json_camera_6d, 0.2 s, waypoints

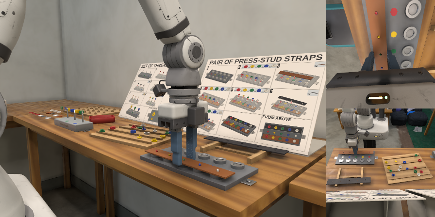R 47 108 568, 2 99 13, 73 -10 67, 33. Camera 212, -2 -99 -13
{"arm": {"position": [0.047, 0.108, 0.568], "rotation": [-0.681, -0.085, 0.728, 0.732, -0.102, 0.673], "gripper": 0.033}}

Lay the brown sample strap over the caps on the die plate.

{"arm": {"position": [0.047, 0.107, 0.568], "rotation": [-0.684, -0.083, 0.724, 0.729, -0.098, 0.677], "gripper": 0.046}}
